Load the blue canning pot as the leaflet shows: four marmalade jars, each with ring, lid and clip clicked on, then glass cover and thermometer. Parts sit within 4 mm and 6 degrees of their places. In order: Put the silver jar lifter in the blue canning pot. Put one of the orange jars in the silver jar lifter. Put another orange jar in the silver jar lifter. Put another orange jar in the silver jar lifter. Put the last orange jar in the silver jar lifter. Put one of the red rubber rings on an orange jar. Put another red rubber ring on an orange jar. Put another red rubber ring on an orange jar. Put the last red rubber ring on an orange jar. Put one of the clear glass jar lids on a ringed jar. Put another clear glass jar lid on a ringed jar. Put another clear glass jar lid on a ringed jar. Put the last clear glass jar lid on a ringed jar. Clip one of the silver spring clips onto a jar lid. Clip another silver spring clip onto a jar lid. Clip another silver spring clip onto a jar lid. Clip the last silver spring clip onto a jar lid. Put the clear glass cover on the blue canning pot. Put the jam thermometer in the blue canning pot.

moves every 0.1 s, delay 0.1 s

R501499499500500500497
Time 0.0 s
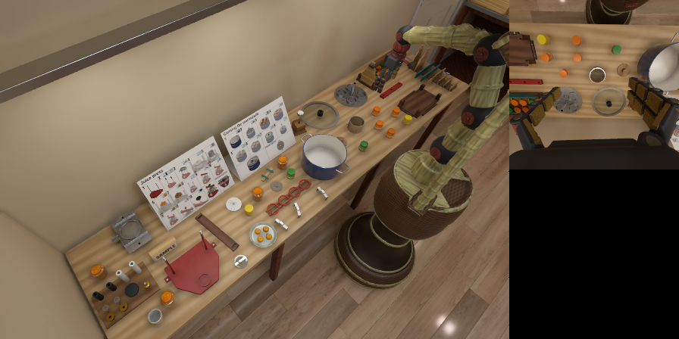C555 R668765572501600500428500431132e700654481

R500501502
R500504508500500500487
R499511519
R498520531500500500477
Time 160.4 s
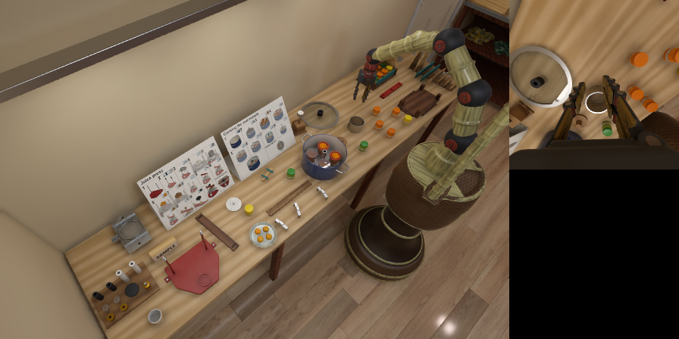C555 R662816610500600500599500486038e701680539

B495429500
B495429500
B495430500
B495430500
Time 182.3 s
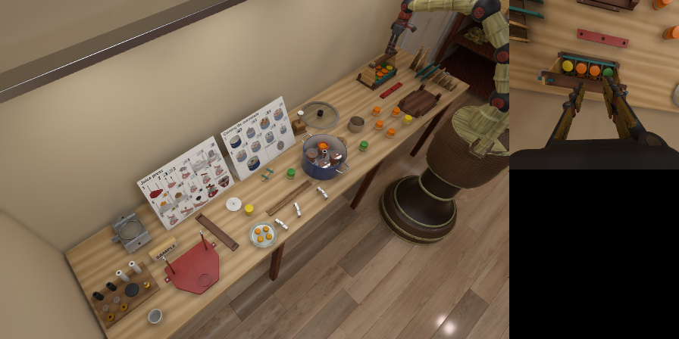C555 R719794697499600499438499421038e769689613

R535499558502506500500
R534499558502505500500
R534499556501504499500
R530503550501505499500
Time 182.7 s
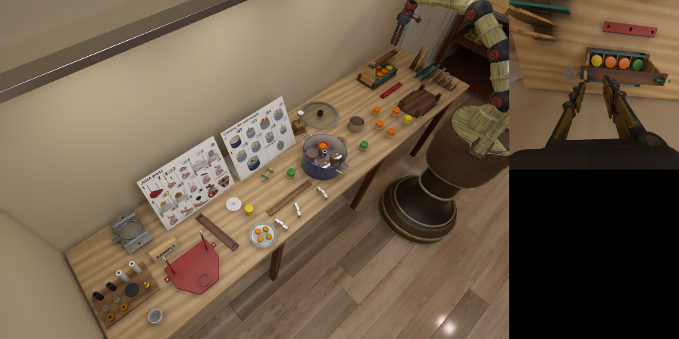C555 R735794723499600499432499426038e774704630

R526507543501505500500
R520519533502505500500
R512542518502505500500
R504561506501504500500
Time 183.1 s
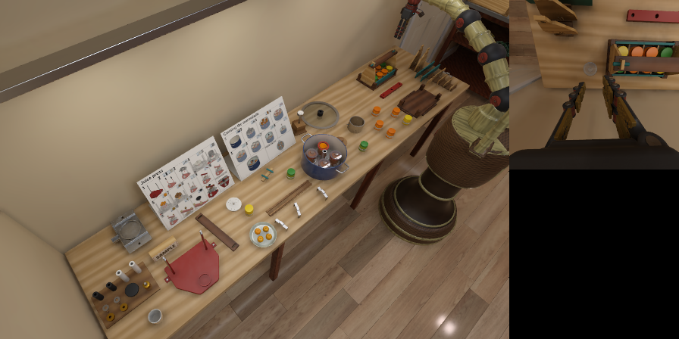C555 R745801741500600499427499432038e777723641

R501567501501504500500
R500565500
R499559499
R499547498
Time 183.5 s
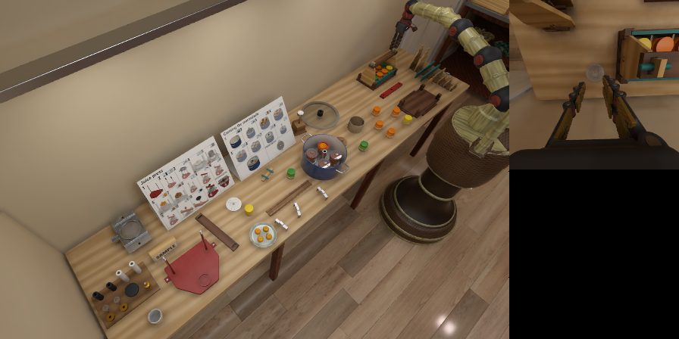C555 R746832743500600499424499435038e777737645

R499531497501500500500
R498515497
R499505497
hold
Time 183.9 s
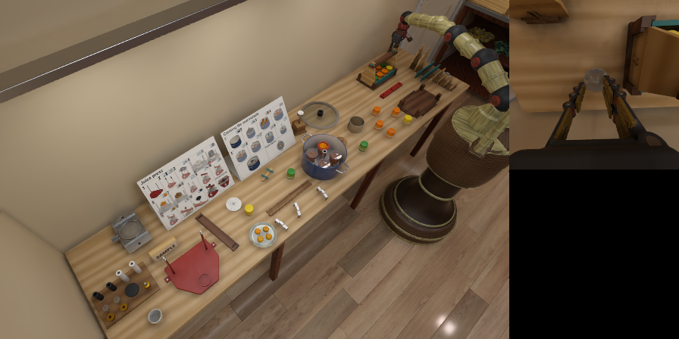C555 R746842743500600499424499435038e776742646

R500498497
hold
R499501497
R497507496
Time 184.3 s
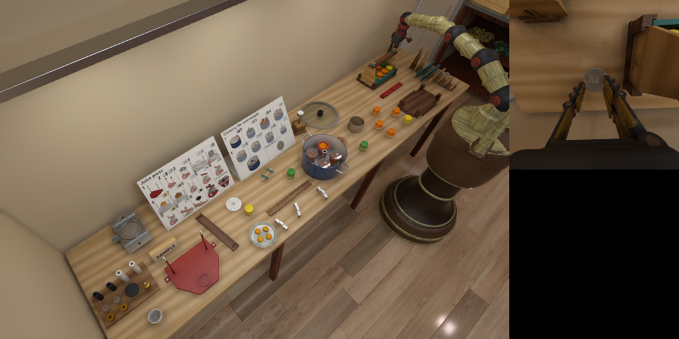C555 R746842743500600500424499435038e776742646

R496513495
R498515496
R500512498
R501505498
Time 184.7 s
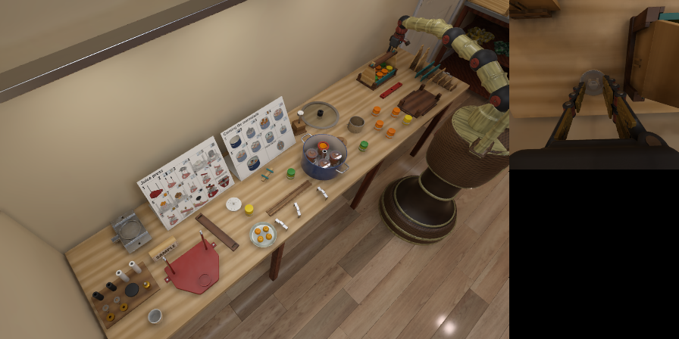C555 R745849742500600499424499435038e775746646

hold
hold
R500498497500500500462
hold
hold
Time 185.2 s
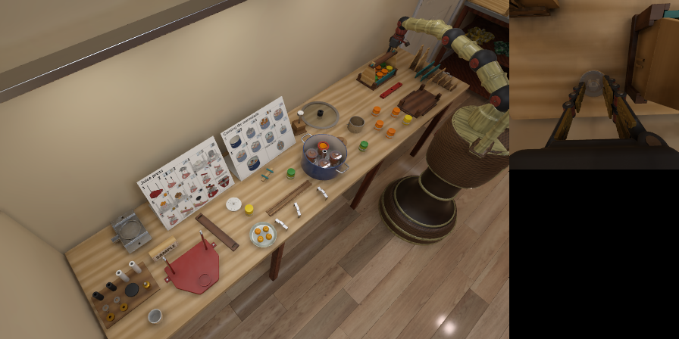C555 R745849742500600500424500435038e775747646

hold
hold
hold
hold
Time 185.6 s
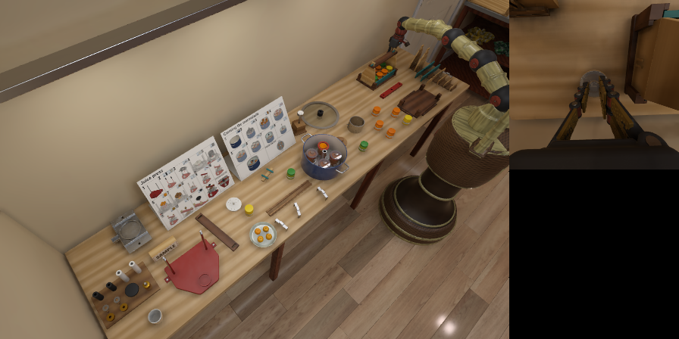C555 R745849742500600500424499435020e775747646

hold
hold
hold
hold
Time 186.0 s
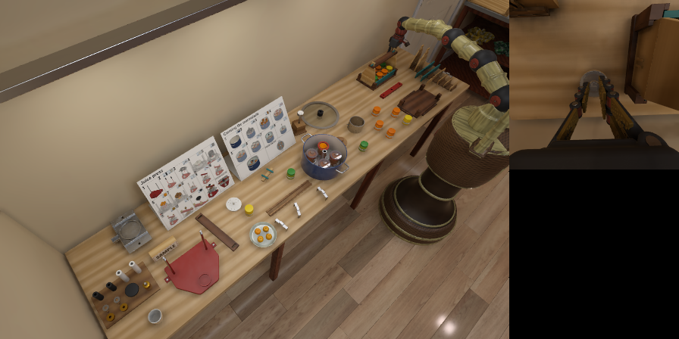C555 R745849742500600500424499435020e775747646

hold
hold
hold
R500498496
R499497495
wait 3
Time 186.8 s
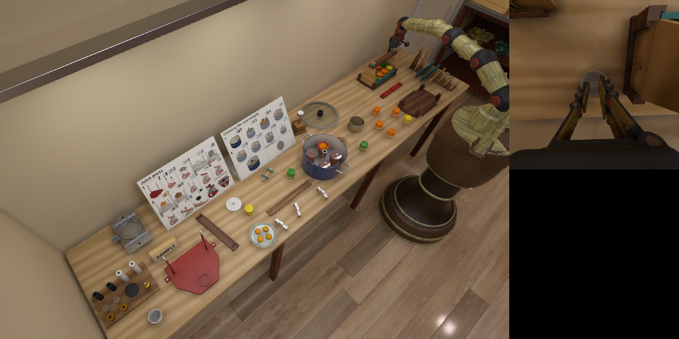C555 R744849741500600500424500435020e775745646

R501491498
R501482498
R500467498
R500454496
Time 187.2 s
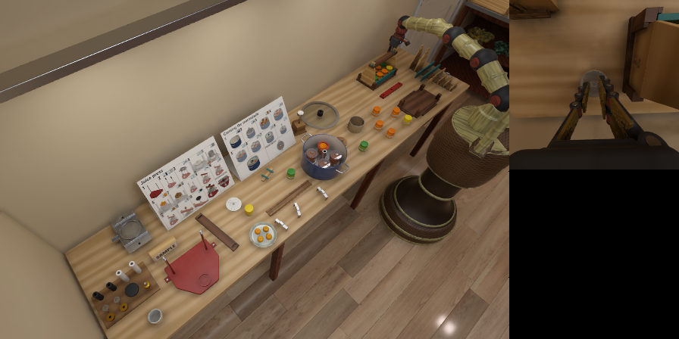C555 R744845741500600500424499435020e775741645

R499441495
R497436493500501500500
R495435490500503500500
R492437485499505499500
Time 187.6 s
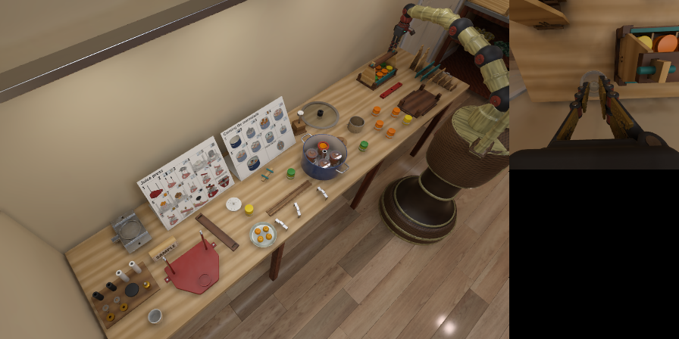C555 R743820740499600501423500436020e776724640

R486446476499506499500
R479458466499507500500
R471475455499507500500
R466489448499505500500
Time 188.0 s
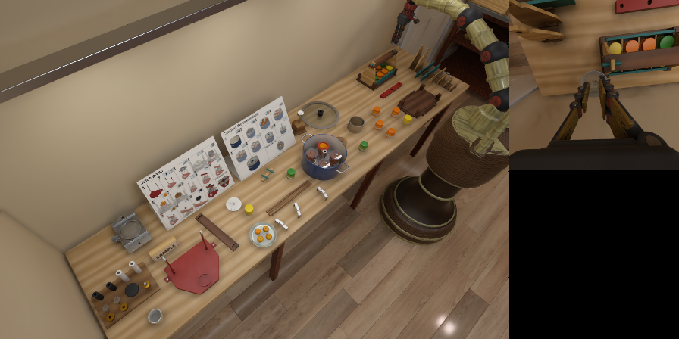C555 R736800729500600501417500444020e773705630

R465498445499505500500
R465498445499505500500
R465498445499505500500
R465498445499506500500
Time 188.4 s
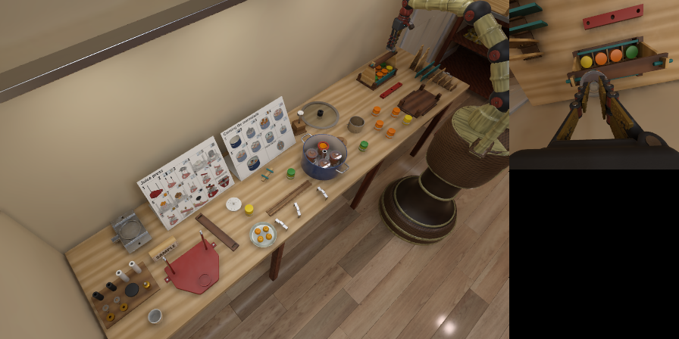C555 R721799706500600500413500450020e767693615

R465498445499506500500
R465498445499505500500
R465498445499505501500
R465499445499506501500
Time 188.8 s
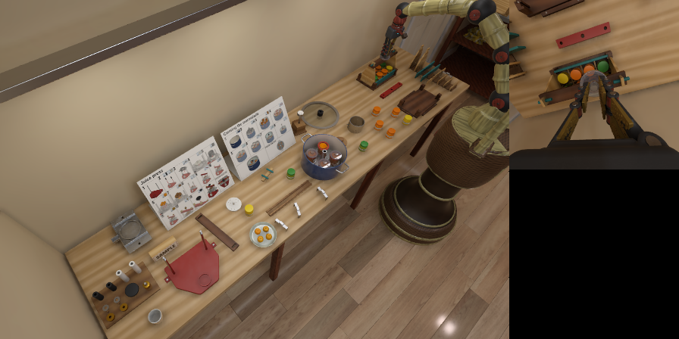C555 R705799682501600500409501458020e762685602

R466502446500506500500
R466505446500505500500
R466509447499505501500
R467513448499506501500
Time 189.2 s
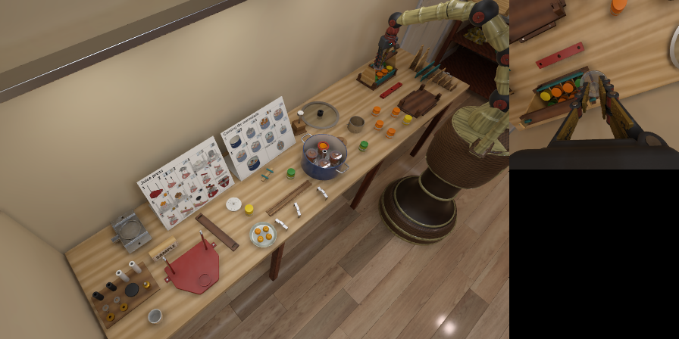C555 R690801659501600501406501465020e755682591

R468516449499506501500
R468516449499505501500
R468517449499505500500
R468517449499505500500
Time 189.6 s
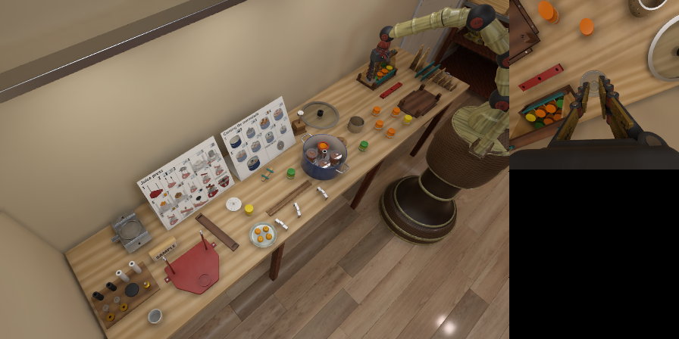C555 R675809636501600500404501474020e747684583

R468517449499505501500
R468517449500506501500
R468517449500506501500
R468517450499505501500
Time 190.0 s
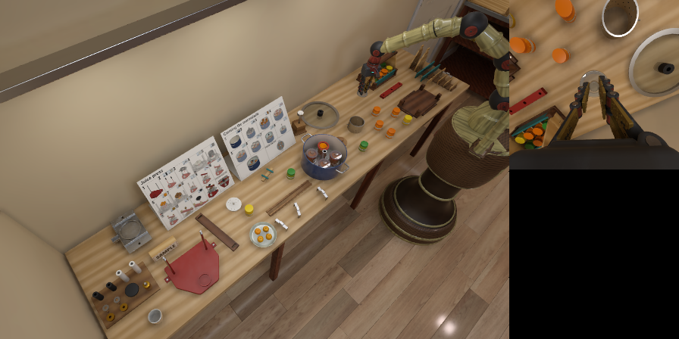C555 R660817614501600501402501482020e737689574

R472515455499505501500
R476512462499504501500
R484508473499503501500
R491504484
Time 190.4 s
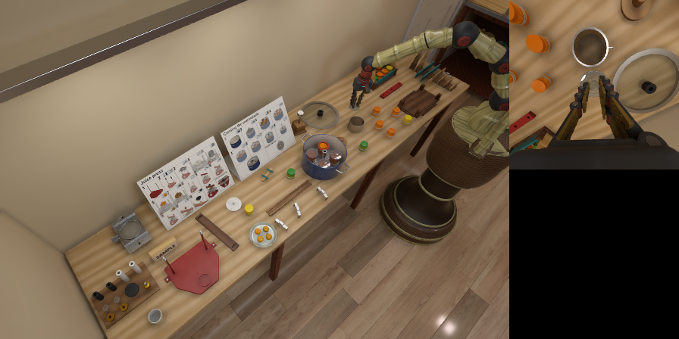C555 R648824596501600500401501488020e729694567

R497500494
R500498499
hold
Re499509499
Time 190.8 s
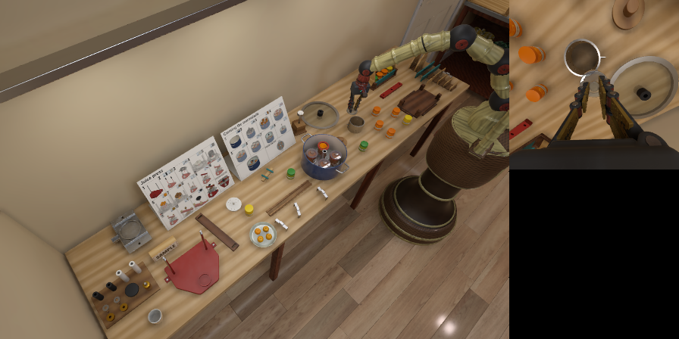C555 R646825593500600500401500489020e729695567

hold
hold
B500501500
B501509500
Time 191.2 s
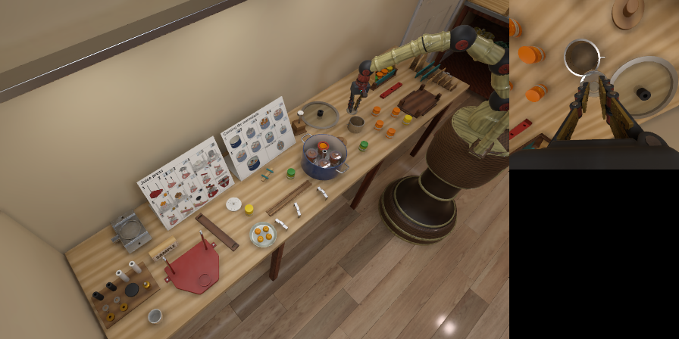C555 R646825593500600500401500489020e729695566

B502523500
B503536500
B504543500
R499499498501500500500 B504544499
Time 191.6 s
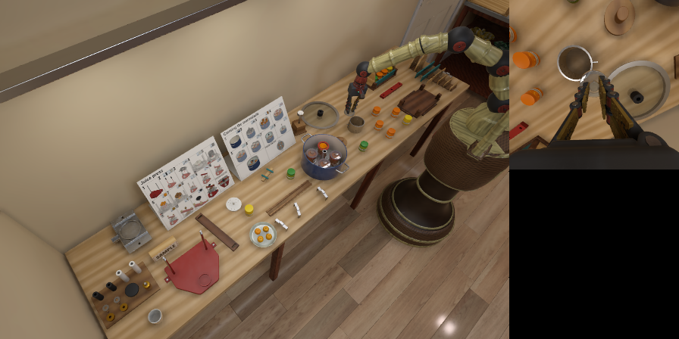C555 R637825586500600499401500489020e718696558

R502497500 B503537499
B502525500
hold
hold
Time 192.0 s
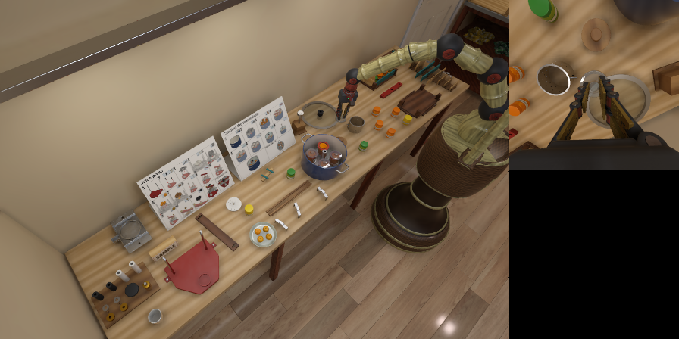C555 R626825577501600501401501489020e710695551

hold
hold
hold
R500493498
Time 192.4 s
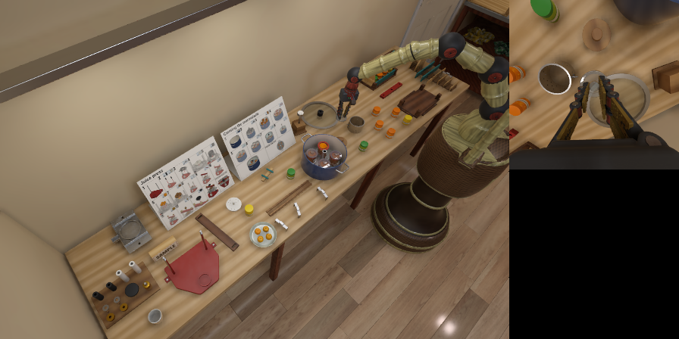C555 R627825578500600500401500490020e710695551

R501483499
R499471495
R494464486500501500500
R484462473500503500500
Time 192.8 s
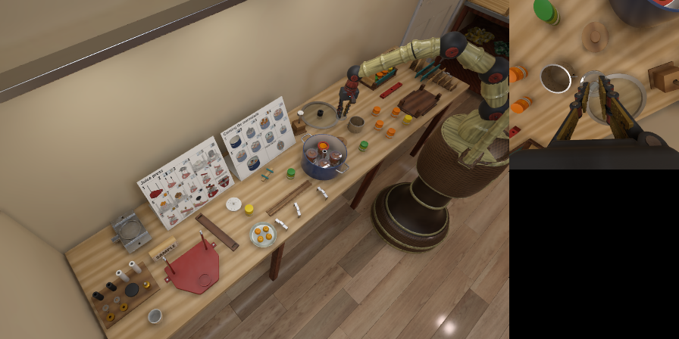C555 R626817576500600500401500490020e712690548

R476467462500505500500
R471474455499506500500
R470480452499506500500
R469484451499506500500
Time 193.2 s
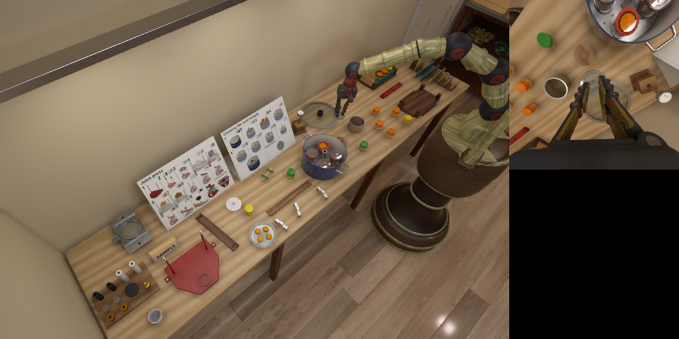C555 R615805559500600500400500497020e708691539

R470489451499506501500
R470497451500506501500
R471506453500505501500
R477525462499504501500
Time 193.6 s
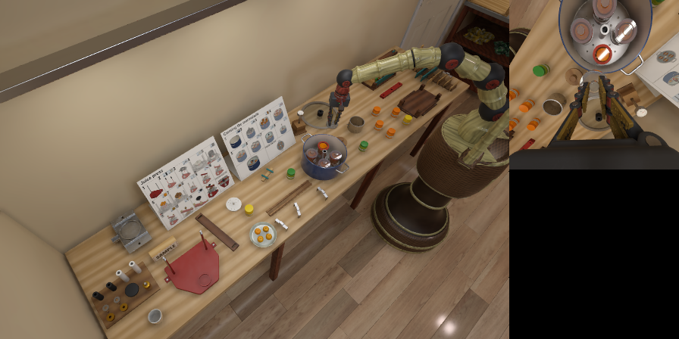C555 R600802538501600501400500506020e699699530

R485542475
R494547489499501501500
R500541498
R503528502
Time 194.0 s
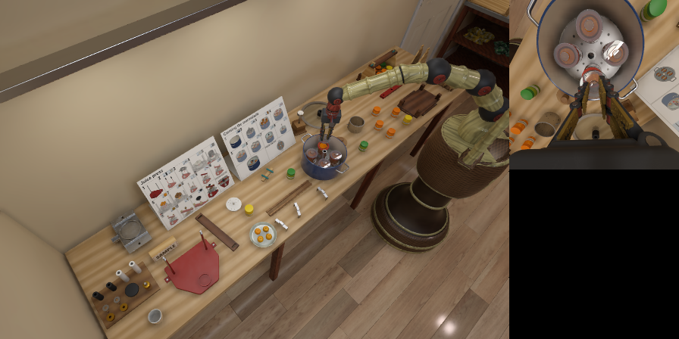C555 R594820528501600500400501509020e692711527

R503517502
hold
R502501500
hold
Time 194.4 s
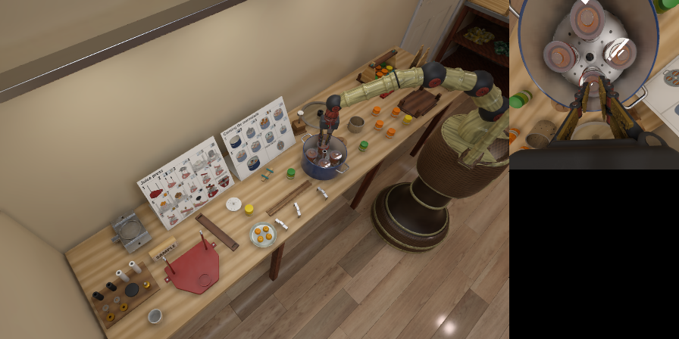C555 R594827528500600500400500509020e691713527

hold
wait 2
R502498502
R503498503
hold
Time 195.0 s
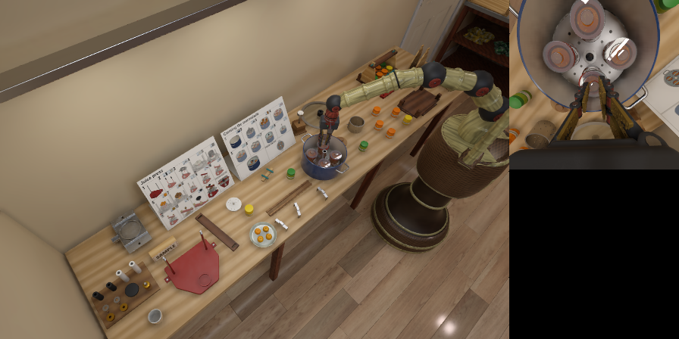C555 R594827529500600500400500509020e691713527

hold
hold
hold
hold
hold
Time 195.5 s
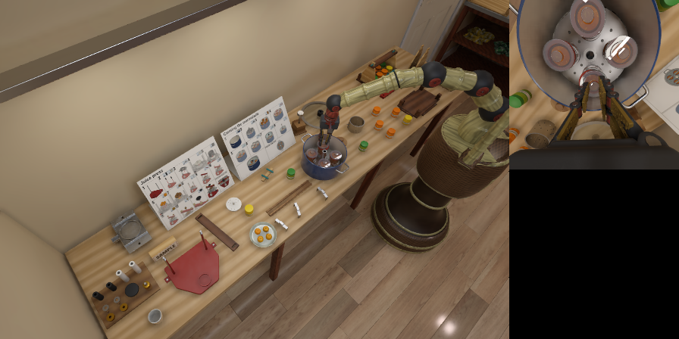C555 R595827529500600500400500509020e692713527

R504498500
R507499500
R506501500
R503503500
R501503500
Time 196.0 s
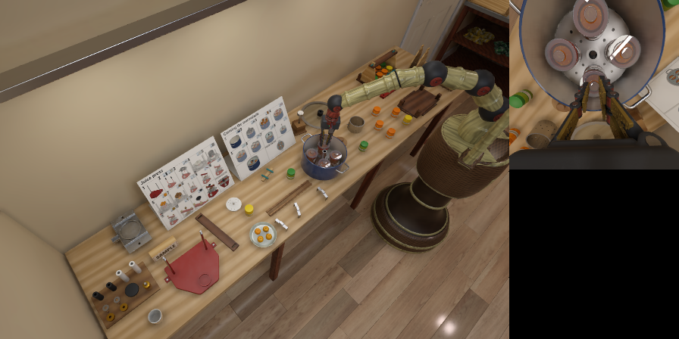C555 R596828529500600500400500509020e692712527

R501503500
hold
hold
R502499500500500500515
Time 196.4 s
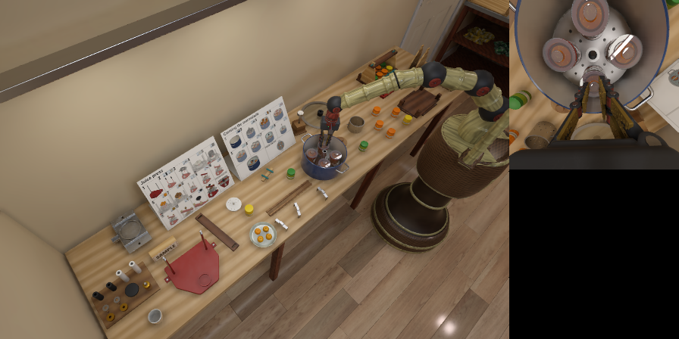C555 R596829529500600500400500509020e692713527

hold
hold
hold
hold
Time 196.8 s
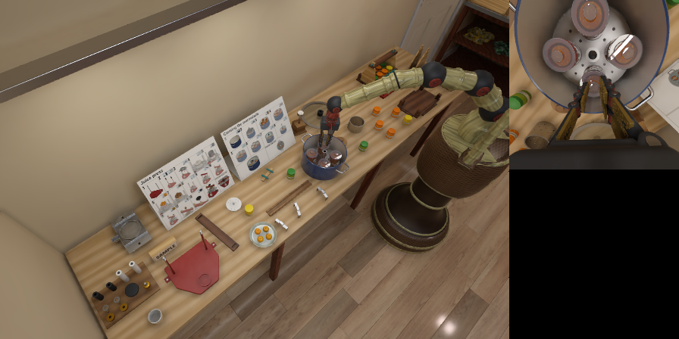C555 R596829529500600500400500509031e692713527

hold
hold
hold
R502492500
R503483500
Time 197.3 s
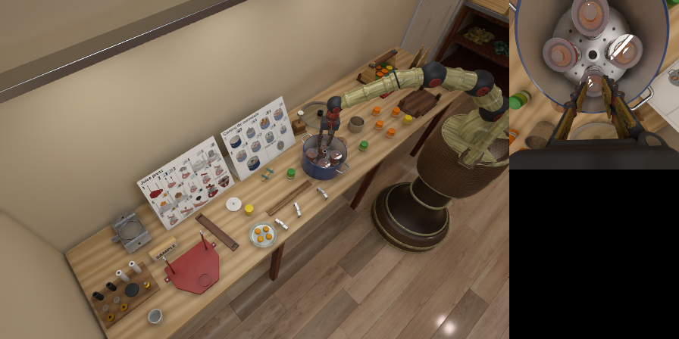C555 R596829529500600500400500509035e692713527

R505466502
R511455506
R525456517500502500500
R541467528500504500500
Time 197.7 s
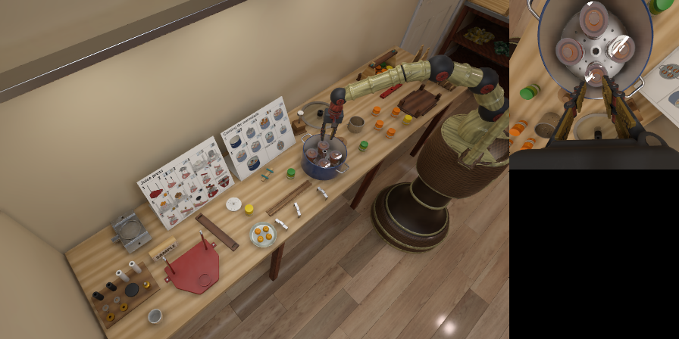C555 R601813532499600500401499511035e699701529

R550482536500505500500
R553493538500506499500
R554500539500506499500
R554500538500505499500
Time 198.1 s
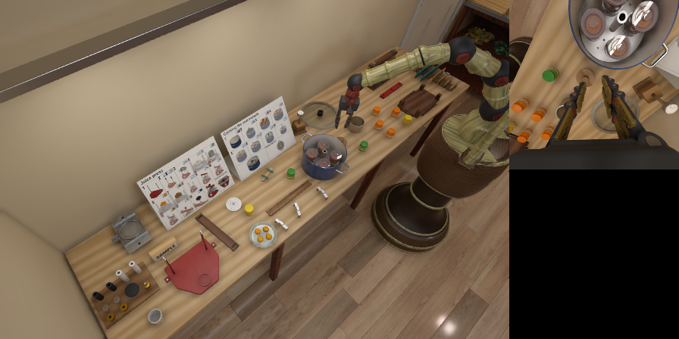C555 R623809548499600500402499519035e714686536

R555500538500505499500
R555500539501506499500
R555501539501506499500
R555502539501505499500
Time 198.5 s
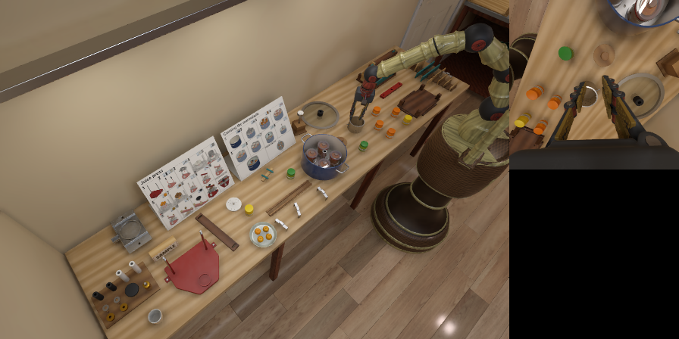C555 R647810565499600500404499527035e729677542

R555502539500505499500
R555502539500505499500
R554501539501505499500
R555501539501505499500
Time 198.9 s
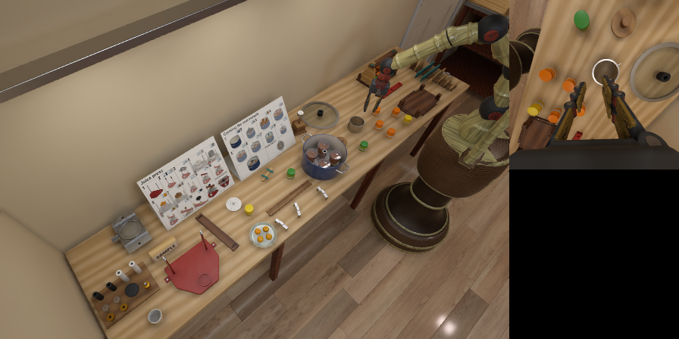C555 R670811582499600499406499534035e742672548

R555501539501505499500
R555502539501506499500
R555502539501506499500
R555501539501505498500
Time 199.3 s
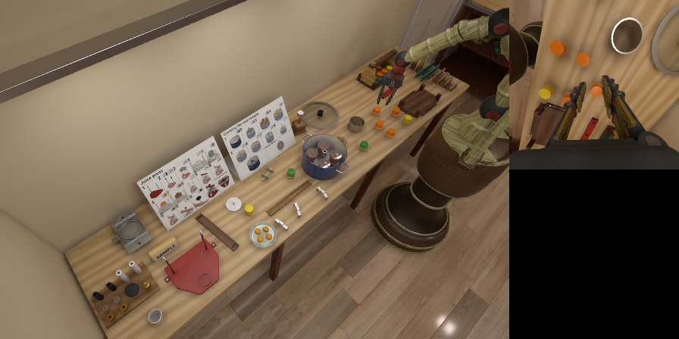C555 R693813598498600499409499542035e753669553

R554501540501505498500
R554502540501505499500
R555502539501505499500
R556502539501506499500
